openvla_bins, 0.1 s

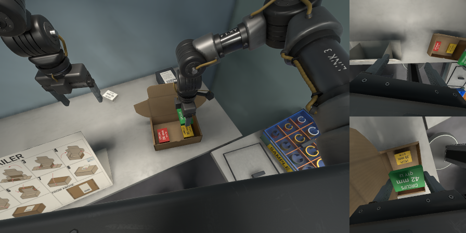R 44 -5 669, 0 54 84, 21 82 -53, 79. L -295 -54 494, 0 54 84, 99 -12 8, 94. Base. Head -9 57. Camera 757, 0 -54 -84

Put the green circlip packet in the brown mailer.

119 137 145 128 128 128 179 128 128 128 128 128 128 218 128 128 128 128 128
